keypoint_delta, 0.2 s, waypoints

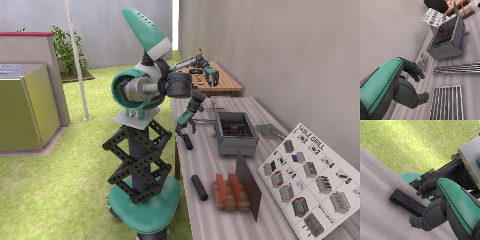R 57 641 1093, 24 97 4, -95 25 -18, 51, tips 15 14 124, 24 80 125, 6 80 125, -10 40 66, -22 39 60. L 239 499 1530, 22 94 -27, -52 35 78, 32, tips 15 -23 124, 24 -70 125, 6 -70 126, -10 -41 66, -22 -39 60. Base. Camera 709, 1 45 89, 100 -2 0

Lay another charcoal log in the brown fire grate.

R499519500504499501495502499t500501500i500500500m500499500r500500500l500500500 L500500500498501503503498496t500500500i499500500r500500500l500500500 B500500500
